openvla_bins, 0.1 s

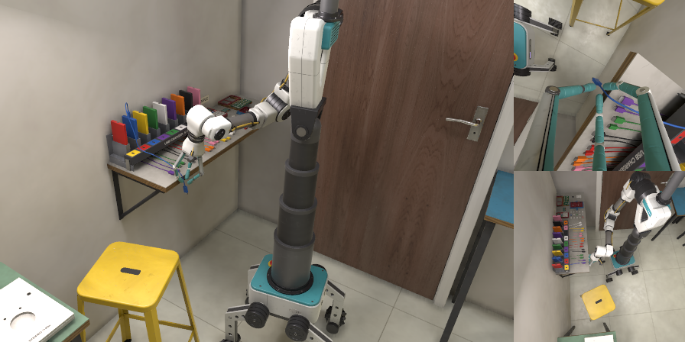R -274 33 1700, -27 74 61, -81 -52 27, 17, tips 0 -15 199, 13 8 199, -13 7 200. Base. Camera 1737, 4 -85 -52

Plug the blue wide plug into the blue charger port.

127 133 131 135 123 137 28 128 126 128 130 129 128 126 129 128 128 128 128
